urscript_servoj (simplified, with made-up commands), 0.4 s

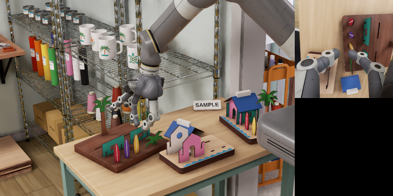R joints -75 39 -50 109 38 53 -27, 496 351 153, 8 17 -98, 98 17 11, 18, tips 0 -22 176, 30 122 159, 0 20 178, -30 124 157. Torso joints 823. Camera -804 1005 837, 82 -43 -38, -48 -88 -4
servoj([-1.3153, 0.6857, -0.8689, 1.9009, 0.6576, 0.9289, -0.4765])
rq_move(225)
set_thumb([0.000, -0.022, 0.176])
set_index([0.030, 0.122, 0.159])
set_middle([0.000, 0.020, 0.178])
set_ring([-0.030, 0.124, 0.157])
set_torso([0.823])

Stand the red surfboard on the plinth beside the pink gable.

servoj([-1.0799, 0.6935, -0.6418, 1.8384, 0.9321, 0.9622, -0.7729])
rq_move(224)
set_thumb([0.000, -0.021, 0.176])
set_index([0.030, 0.125, 0.157])
set_middle([0.000, 0.019, 0.178])
